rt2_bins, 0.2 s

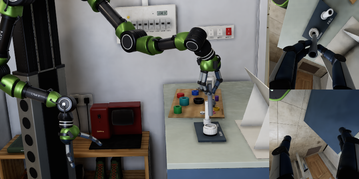R 296 -146 834, 47 28 -83, 42 76 50, 126, tips 0 -75 146, 12 74 147, -12 74 147. L 739 177 1089, -1 0 -100, 55 83 0, 9, tips 0 15 145, 12 -13 147, -12 -10 146. Base. Camera 1333 -1200 1500, -56 79 -26, 82 57 -5

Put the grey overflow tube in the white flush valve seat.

0 128 128 128 128 128 128 0 128 128 128 128 128 128 128 128 128 130 127 118 128 128 128 255 128 128 128 128 128 128 128 128 128 128 128 128
